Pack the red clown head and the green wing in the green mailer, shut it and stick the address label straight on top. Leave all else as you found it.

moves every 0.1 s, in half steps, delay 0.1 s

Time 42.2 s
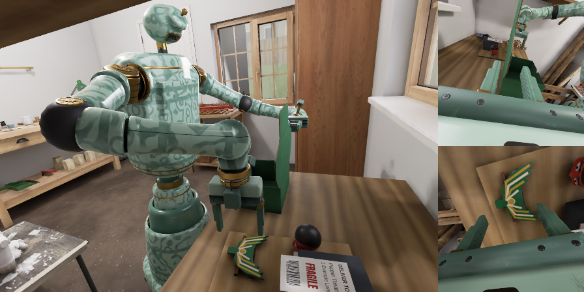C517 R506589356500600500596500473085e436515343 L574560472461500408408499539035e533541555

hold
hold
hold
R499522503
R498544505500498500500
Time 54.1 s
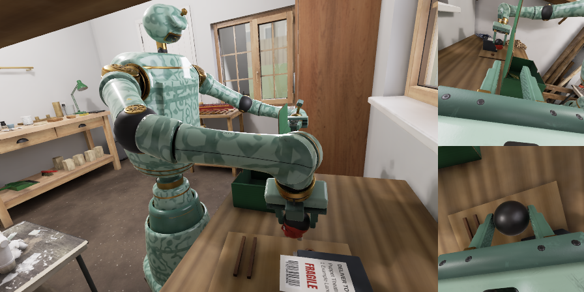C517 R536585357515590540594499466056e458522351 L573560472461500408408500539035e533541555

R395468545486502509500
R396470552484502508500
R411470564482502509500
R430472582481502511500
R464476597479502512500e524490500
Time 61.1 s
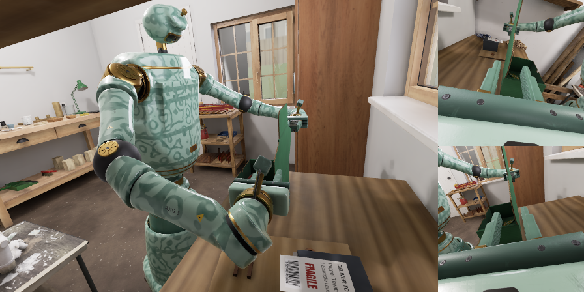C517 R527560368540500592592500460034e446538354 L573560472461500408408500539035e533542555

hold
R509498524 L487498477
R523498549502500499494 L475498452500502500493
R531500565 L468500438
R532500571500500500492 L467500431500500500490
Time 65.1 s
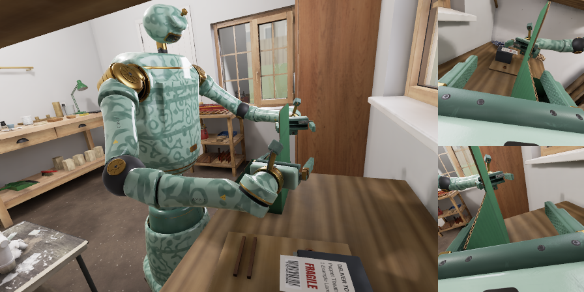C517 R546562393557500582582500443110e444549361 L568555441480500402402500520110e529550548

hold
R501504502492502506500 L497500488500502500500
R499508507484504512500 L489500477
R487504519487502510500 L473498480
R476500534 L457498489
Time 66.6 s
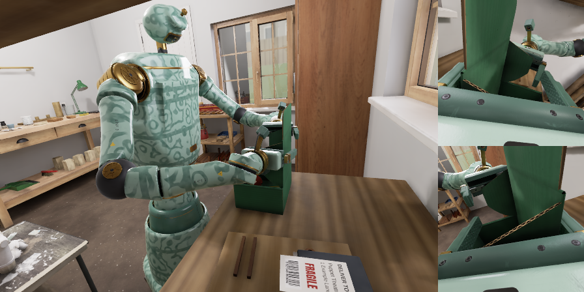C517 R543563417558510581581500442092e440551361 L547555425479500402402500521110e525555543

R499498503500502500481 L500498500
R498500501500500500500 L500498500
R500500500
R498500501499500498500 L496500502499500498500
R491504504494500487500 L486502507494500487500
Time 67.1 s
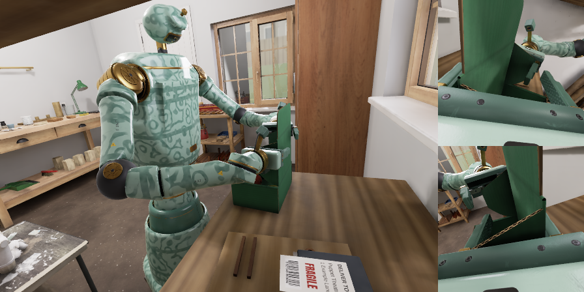C517 R543563418558510581581500442067e440551362 L547555425479500402402500521110e525555543

R482506509489500477500e476520516 L475506512488500475500
R477510511486500471500 L467510514485500469500
R477512511486500467500 L465512515485500469500
R477514511486500467500 L467514514483500468500
R478516510486500467500 L467518514483500468500
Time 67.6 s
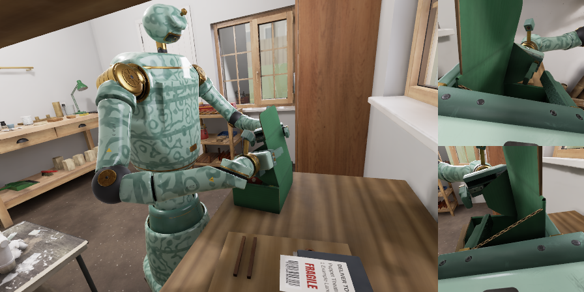C517 R538566420560506580578473443067e434555365 L540557428478495403406526519110e519560545

R478516510490500469500 L468520513485500469500
R482516509492498473500 L474518515487500473500
R488510508497498484500 L490514536492500484500
L510508564
R499502503502500499500 L523510591
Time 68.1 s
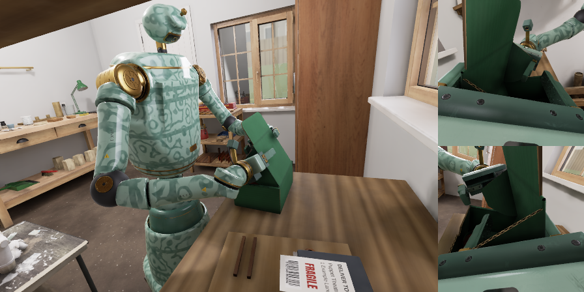C517 R533569422561500579569450447067e429560370 L534562435477490403414549515110e510565549

L528510602501502506500
L529498579512506530500
L529486546522510556500
L526480517527510567500
L522478500529512570500
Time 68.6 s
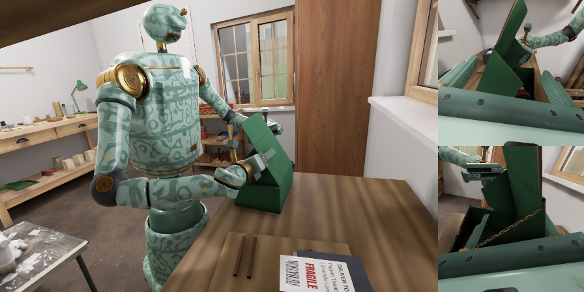C517 R533569422561500579569450447067e429560370 L542562455475493403405521524110e511559564

L521476497529512570500
L520474495529510570500
L520474495530510568500
L520474495530512568500
L518476496527510567500
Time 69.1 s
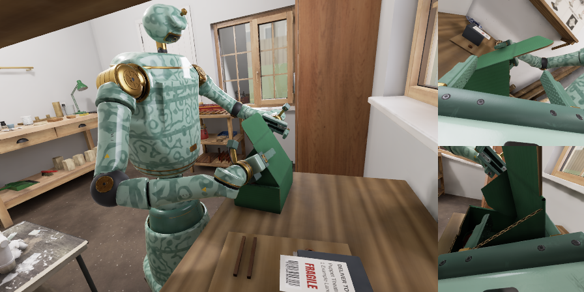C517 R533569422561500579569450447067e429560370 L547555454466500406418451530110e522549564

L516476497527510562500
L514480496522508551500
L509484496515506537500e521480492
L505492497508502521500
L503498501503500505500
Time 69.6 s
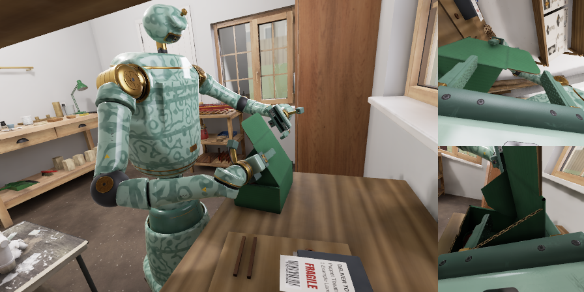C517 R533569422561500579569450447067e429561370 L551550453459500409454414521110e530542560

hold
hold
L491498480499502498500
L482498462499504498500
L475498448499506498500
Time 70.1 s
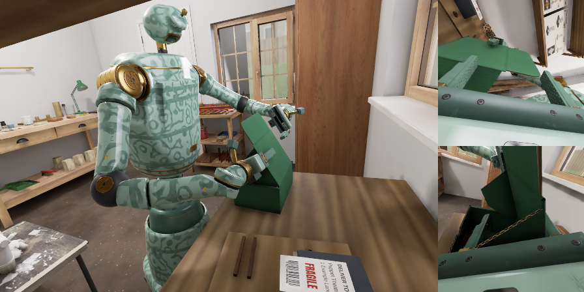C517 R533569422561500579569450447067e429561370 L550550450458500409454414522110e531542559

L473498444498506496500
L475500448500506496500
L478500458500504496500
L482502480495502489500
L483508501490500483500
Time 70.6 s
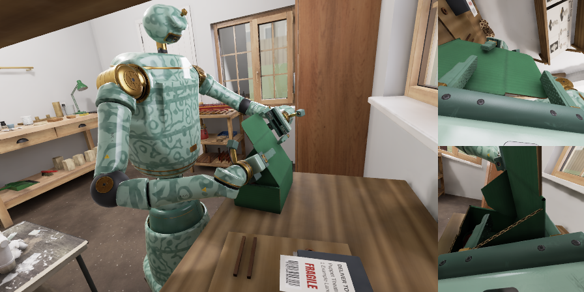C517 R533569422561500579569450447067e429561370 L544550437453500411452416525110e533544548

L485508510488500479500
L488504508488500479500
L489504505488500479500
L489506505490500478500
R499500498504500503500 L489508505490500478500
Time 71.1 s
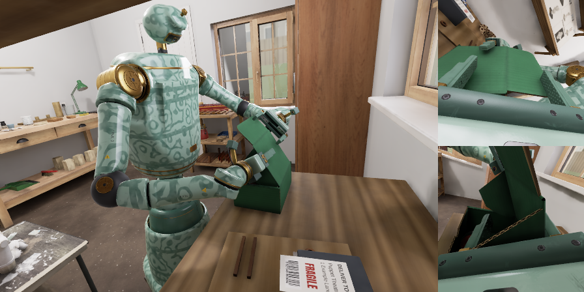C517 R533569422561499580568449448067e429561370 L540551438454500411437430533110e531547550

L492512506488502479500
L494516505487502477500
L496520502489500477500
L500526500491500480500
L505532497492500484500
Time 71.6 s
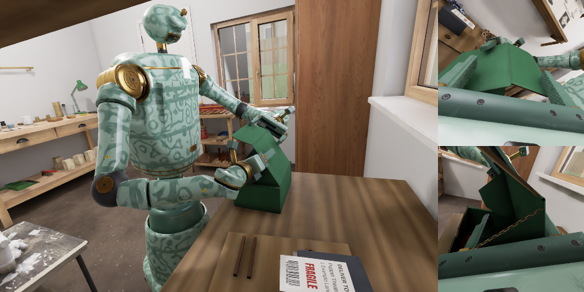C517 R533569422561499580568449447067e429561370 L539555439454500411425448540110e528550551

L511534495495500489500
L514532493497500495500
L516532492502500499500
L515532490504500503489
L514528491
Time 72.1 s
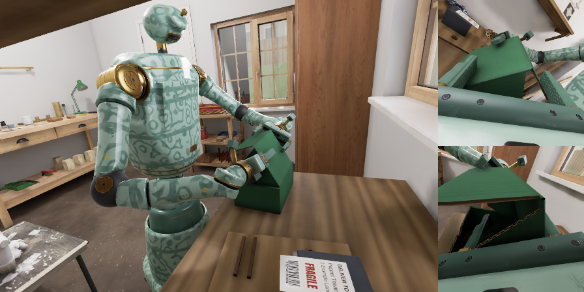C517 R533569422561500579569450447067e429561370 L542563438453500412422453542110e527552546

L510528493502498499500
L505522496
hold
hold
L497506499501500502500
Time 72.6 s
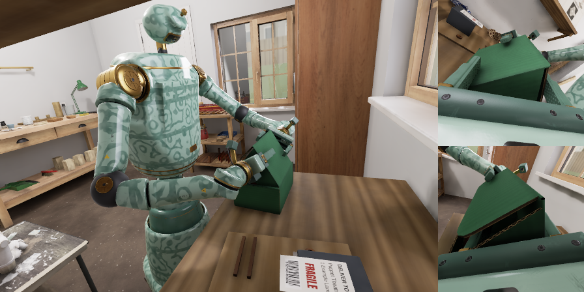C517 R533569422561499580568450447067e429561370 L544567437454500411422453541099e528553543

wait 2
R501500502504500503539 L497510499
L496512497
L495512498
R497500495
R482500475
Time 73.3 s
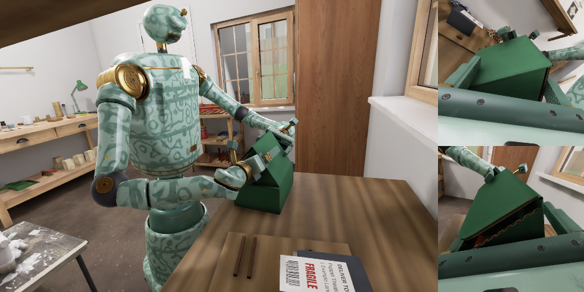C517 R533569422561499580569451447106e429561370 L543567437454499411421454541100e527553543

R463500451
R445500426500500500500 L496508497
R439502409496502500489
R450508395481516498500
R467514383466530494486e430458478 L496508497504500503500
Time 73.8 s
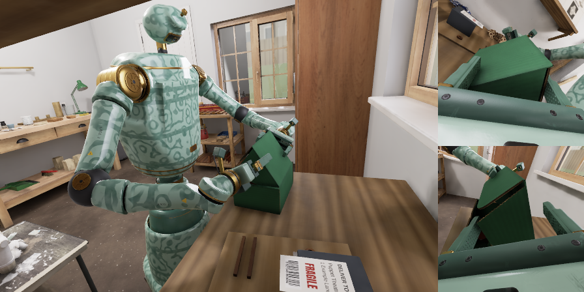C517 R522569406561500579569451447094e418555364 L543567437454499411421454541100e527553543

R479516377455538493500e433460485 L495512503499500498500
R488518373447546492485 L491514504496500491500
R492518371445550491500 L489516505495500489500
R491516369443550492485 L489516505497500488500
R490514367443550492500 L489516505496500486500
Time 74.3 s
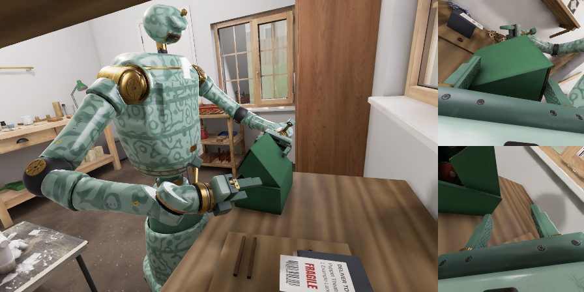C517 R516574373586523545545425452065e400544361 L542569437454499411418462543100e526555543

R489512366443550492487 L491518504494500487500
R486510369445550491500 L491516504494500487500
R486508378447548492492 L491516504496500486500
R488506400457540494500 L493516503497502488500
R490504427469530495500 L493516503495500489500
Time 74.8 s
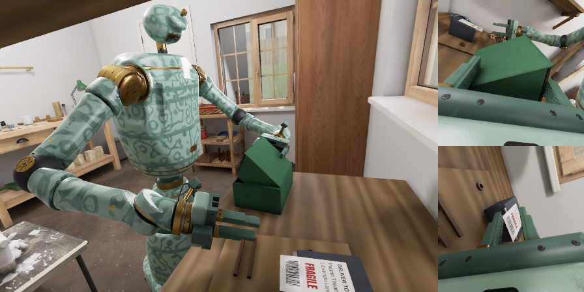C517 R513577337596525490524404483029e394544364 L540572438454499411413477544100e523557545

R493504461483516497500
R498502486 L498508501502500499500
hold
R500500500500502500500
hold
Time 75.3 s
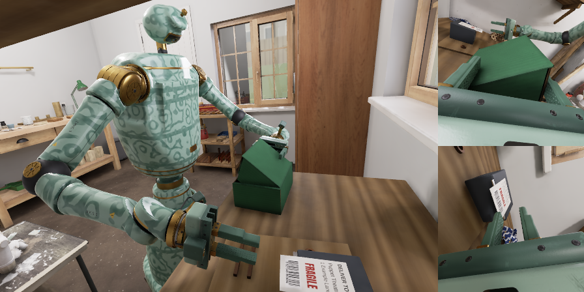C517 R512578327594521474520402494029e395548366 L539574438454499411412484545100e523557545

hold
L500508500502500499500
L500510500500500496500
L498514501496498491500
L496516502494498487500
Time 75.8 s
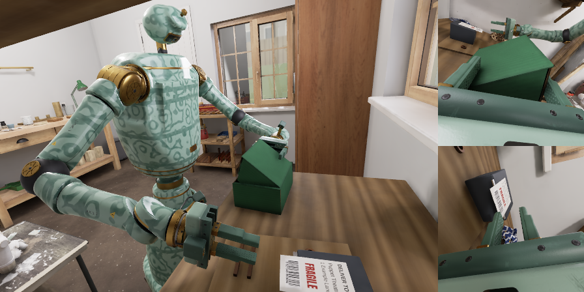C517 R512578328594521473520402494029e395547366 L538574439454500411412487545100e522558545

L496516502494500487500
L496516502494500487500
L495518503493500486500
L496518502493500486500
L496516502494500487500
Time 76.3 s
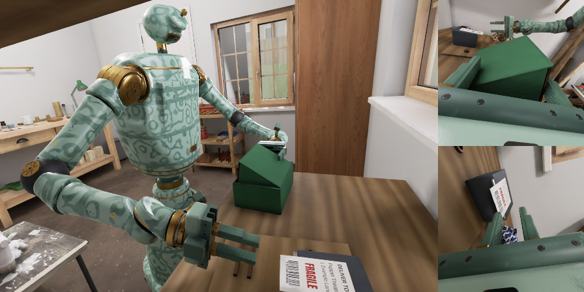C517 R512578328594521473520402494029e395547366 L537578439455499411411503545100e520559544

R502504499 L496512502495500489511
R512520497 L487488506497500493500
R524536495 L480458509501500497491
R539540495 L485432505510498498500
R549534490e560542520 L490422494522498494464
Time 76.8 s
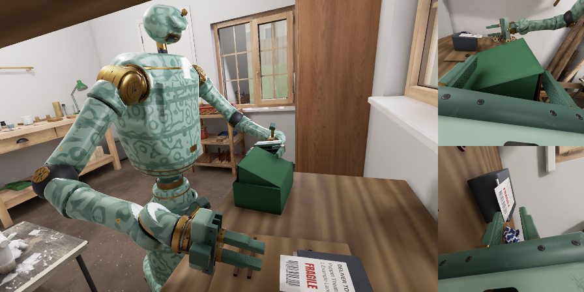C517 R515583327594521474520402494029e399553369 L534576440455500411412513545102e519560548

R546520489e552524506 L493448481541500487500
R533508491 L496480473558498483468
R517504494 L499498474562496482500
R503500496498500501470 L500502478559496481485
L501502484548496484500
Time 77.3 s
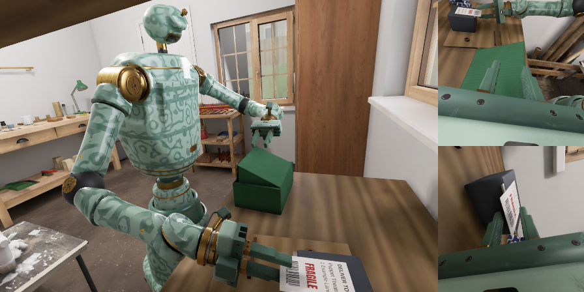C517 R525588325594520474520402494029e411560371 L533564435459541418412505546037e535541549

L502500490534496488500
L500500496520498495500
L499500498506500499500
hold
hold
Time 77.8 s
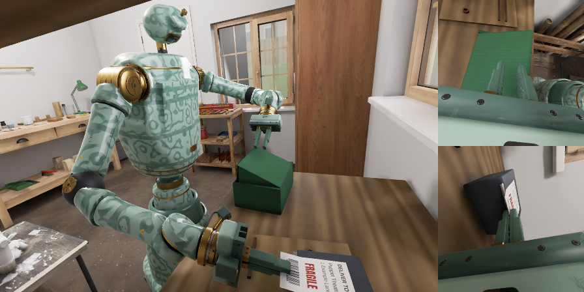C517 R525587325594520474520402495000e411560371 L533565432466564432411500545022e543530541

hold
hold
R483496506 L500520500
R465490510 L499542498
R447480514 L492546502
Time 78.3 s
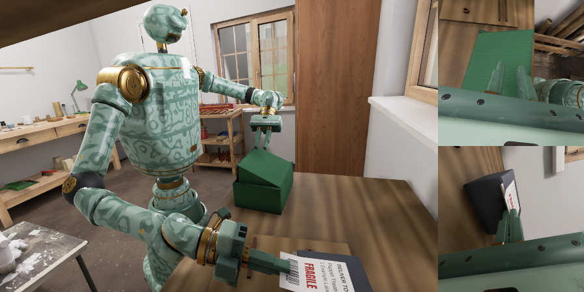C517 R524587325594520474520402495000e409559371 L533567432465564432411500545022e542531541

R442472517500500500500 L488542503
R440460518 L491538504
R444452518 L493530503
R454456515 L496516502
R464464513
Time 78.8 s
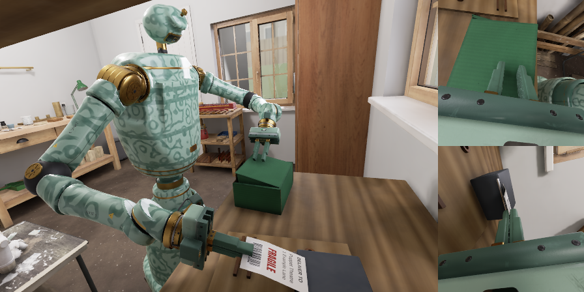C517 R508579329594521473520402494000e391547368 L531577432465564431411500545022e540536541

R481478507
hold
hold
R500498500
R499498503500498500500 L501502502
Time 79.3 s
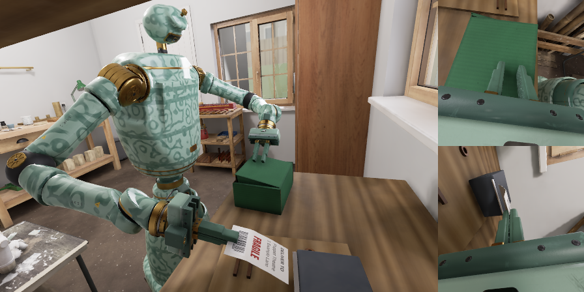C517 R503574331594521473520402495000e386542368 L531578432465564432411500545022e540536541

R503496516500490500500 L499510503
R507496530500482500500 L499518503
R513496545500472500500 L499522503
R515492555500464500500 L497524504
R516492566500458500500 L498522501
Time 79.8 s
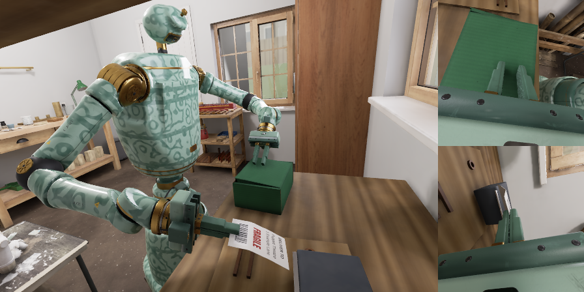C517 R505573337597521486521402497000e387548373 L531581433465564432411500545022e539538542

R517492574500452500500 L500516500
R517492578500450500500 L500510500
R516490581500448500500 L501502502
R515490579501448502500 L501482502
R514492575501448502500 L504456503
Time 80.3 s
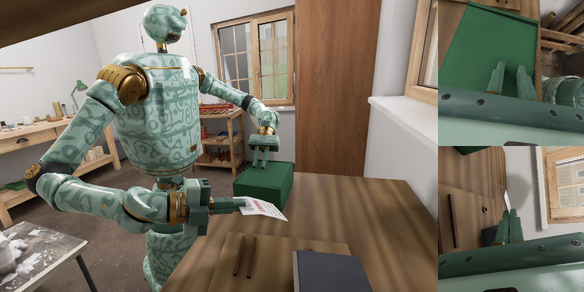C517 R509571357594520529519402506000e393550370 L531584433466564431411500545022e538539542

R512492576500448500500 L513432505
R510490577500448500500 L522424509
R511490579498448501500 L532428516
R514492584499450503500e568502479 L537436518
R519496591499454503500 L534450515
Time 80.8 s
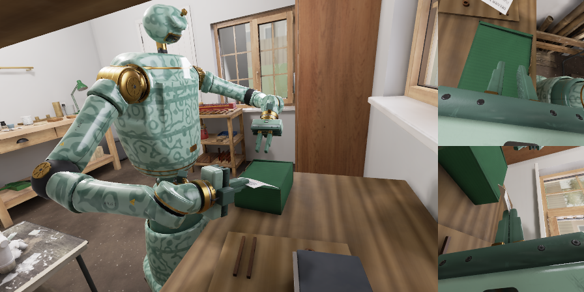C517 R513569379569520569514402515000e407547360 L536568435466564431411500545022e542531544

R526498596500460500500 L525462510
R533500597500472500500 L512478506
R538504593498484501500
R538506584
R534506572
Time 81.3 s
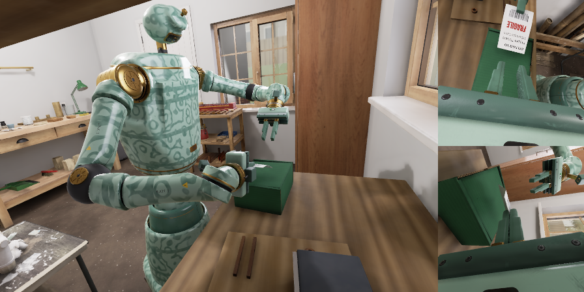C517 R521568404544521587509402518000e425552361 L541559438465564432411500545022e543526546

R528504555
R520504542
R510502522
R503500507
hold
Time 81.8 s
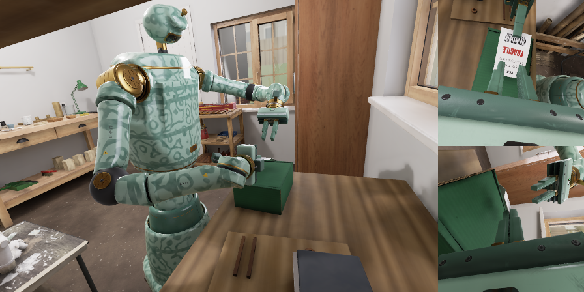C517 R528570418544521588509402519000e432557366 L541559438465564432411500545022e543526546

hold
R503516501 L497520495
R508534503 L495542489
R507540501 L494552487
R504538498500498500500 L497552488
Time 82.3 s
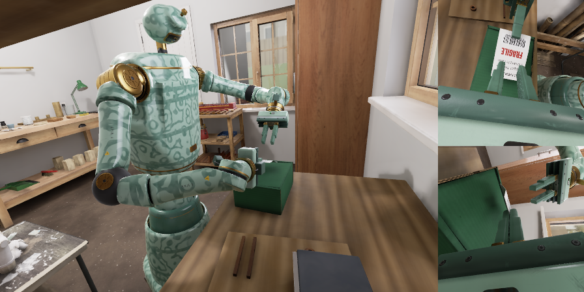C517 R529573418544521587509402519000e433558367 L541564437465564432411500545022e543528545

R498534496 L496552491
R496526497 L494552492
R497514499 L495552494
L496548497
L499536498
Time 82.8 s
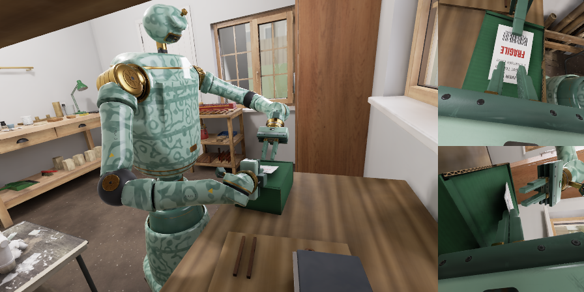C517 R529581418543521588509402519000e434560369 L540579434465564432411500545022e540536541

R500498500500500500512 L500524500
L500512500
hold
hold
R499500498
